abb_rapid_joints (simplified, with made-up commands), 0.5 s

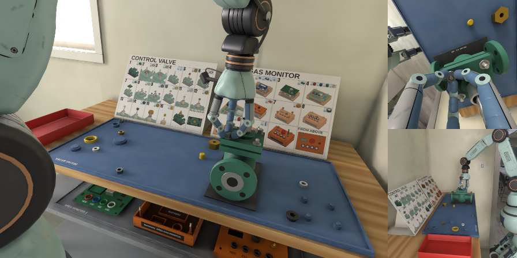R joints 24 9 113 5 51 24, 375 -164 1022, 0 1 -100, 64 -77 0, 13, tips 0 -17 146, 12 5 145, -11 10 145. Torso joints 270. Base. Camera -106 -242 1238, 86 30 -41, 36 -93 6
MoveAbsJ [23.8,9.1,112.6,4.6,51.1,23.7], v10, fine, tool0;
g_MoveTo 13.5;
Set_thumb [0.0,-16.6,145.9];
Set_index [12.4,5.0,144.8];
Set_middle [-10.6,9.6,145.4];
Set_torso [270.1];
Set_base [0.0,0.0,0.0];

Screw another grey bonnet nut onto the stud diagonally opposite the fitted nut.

MoveAbsJ [23.8,9.2,112.4,4.6,51.5,42.6], v10, fine, tool0;
g_MoveTo 19.8;
Set_thumb [0.0,-20.8,145.9];
Set_index [16.2,6.8,144.8];
Set_middle [-14.1,11.0,145.3];
